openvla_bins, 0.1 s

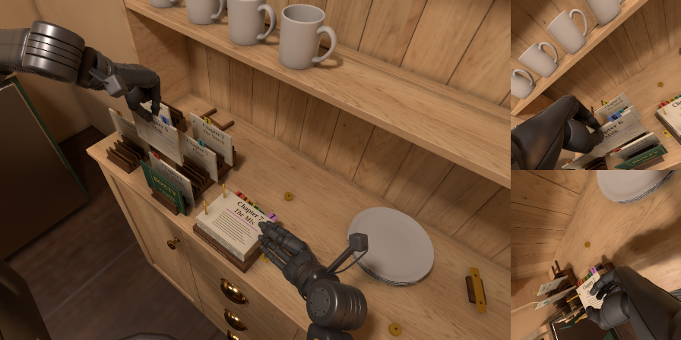R 25 121 674, -75 -52 42, 35 23 91, 19, tips 15 30 124, 21 64 126, 4 63 125, -13 64 122, -28 66 109. L -218 -118 673, 2 59 81, -59 66 -47, 0, tips 15 -39 124, 16 -53 126, 6 -45 63, -10 -42 56, -22 -42 51. Base. Camera 726, 3 -65 -76

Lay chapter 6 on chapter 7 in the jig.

127 123 124 145 139 118 51 128 128 128 128 128 128 128 128 128 128 128 128 128 128 128 143 136 122 128 128 128 0 128 128 128 128 128 128 128 128 128 128 128 128 128 128 128 128 128 128
